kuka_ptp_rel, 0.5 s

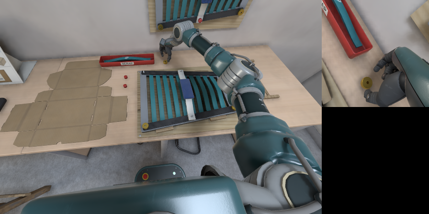R joints 72 24 -69 52 72 -54 -5, 748 -99 39, -1 0 -100, 87 50 -1, 27, tips 15 18 124, 15 76 125, 6 44 74, -10 40 66, -21 39 59. Torso joints 599. Base. Head -6 60. Camera 121 -9 534, 49 -5 -87, -10 -100 0

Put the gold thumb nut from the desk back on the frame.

PTP_REL {A1 -1.25, A2 -0.90, A3 0.23, A4 -2.14, A5 0.04, A6 1.55, A7 -1.63}
GRIP(21.3)
SET_thumb({thumb_x 0.3, thumb_y 4.2, thumb_z 0.1})
SET_index({index_x 0.0, index_y -3.3, index_z 0.0})
